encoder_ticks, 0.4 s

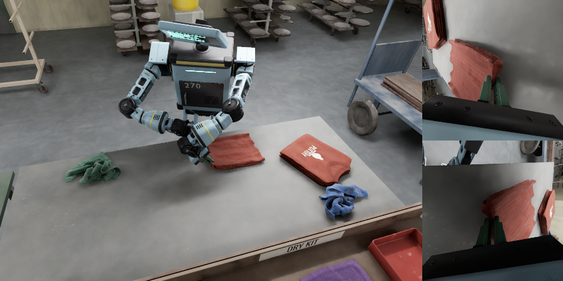R joints 72 30 -87 109 84 -50 47, 315 36 850, -24 64 -73, -27 67 69, 7. L joints 95 -5 -113 54 87 -108 -96, 464 97 848, -25 64 -73, 27 -68 -68, 7. Torso joints 474. Base. Camera 1599 173 2004, -75 -5 -66, -9 100 3
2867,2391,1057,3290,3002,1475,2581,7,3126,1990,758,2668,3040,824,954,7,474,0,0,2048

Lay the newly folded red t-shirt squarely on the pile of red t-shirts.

2970,2341,1060,3363,2953,1365,2771,6,3233,2113,792,2898,3100,869,1034,5,474,0,0,2048
